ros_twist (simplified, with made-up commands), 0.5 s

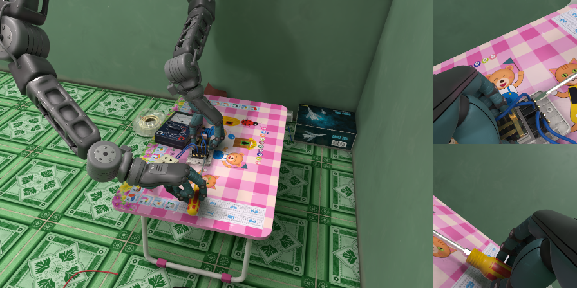R 515 -409 332, 49 22 -84, 76 37 54, 21, tips 15 29 125, 23 65 125, 6 65 125, -10 43 56. L 424 -203 321, -9 -25 -96, -95 -28 16, 35, tips 15 -22 124, 21 -71 125, 4 -71 125, -12 -70 121. Base. Camera 812 -887 924, -36 71 -61, 88 47 3

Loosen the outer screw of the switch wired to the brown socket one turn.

right_twist: {linear: {x: -0.003, y: -0.001, z: 0.003}, angular: {x: 0.17, y: -0.49, z: 0.04}}
right_gripper: {position: 0.006}
right_thumb: {thumb_x: 0.000, thumb_y: 0.000, thumb_z: 0.000}
right_index: {index_x: 0.000, index_y: 0.000, index_z: 0.000}
right_middle: {middle_x: 0.000, middle_y: 0.000, middle_z: 0.000}
right_ring: {ring_x: 0.000, ring_y: 0.000, ring_z: 0.000}
left_twist: {linear: {x: 0.000, y: 0.000, z: 0.000}, angular: {x: 0.00, y: 0.00, z: 0.00}}
left_gripper: {position: 0.020}
left_thumb: {thumb_x: 0.000, thumb_y: 0.000, thumb_z: 0.000}
left_index: {index_x: 0.000, index_y: 0.000, index_z: 0.000}
left_middle: {middle_x: 0.000, middle_y: 0.000, middle_z: 0.000}
left_ring: {ring_x: 0.000, ring_y: 0.000, ring_z: 0.000}
cmd_vel: {linear: {x: 0.000, y: 0.000}, angular: {z: 0.000}}
